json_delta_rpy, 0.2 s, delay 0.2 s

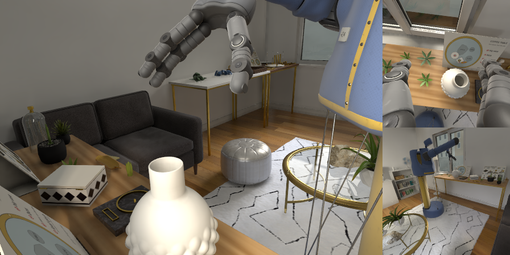R 619 383 1246, 45 51 -73, 75 -66 1, 152, tips 0 -92 177, 15 90 178, -15 90 178. Base. Camera 609 797 1306, 3 -94 -33, -100 -1 -5

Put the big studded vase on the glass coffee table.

{"arm": {"position": {"x": 0.4, "y": -10.0, "z": -14.5}, "rotation": {"roll": -0.8, "pitch": 0.8, "yaw": -0.5}, "grip": 0.92, "thumb": {"thumb_x": 0.0, "thumb_y": 12.0, "thumb_z": 0.0}, "index": {"index_x": 0.0, "index_y": -12.0, "index_z": 0.0}, "middle": {"middle_x": 0.0, "middle_y": -12.0, "middle_z": 0.0}}, "base": {"forward": 0.2, "left": -0.3, "turn_left": 0.0}}
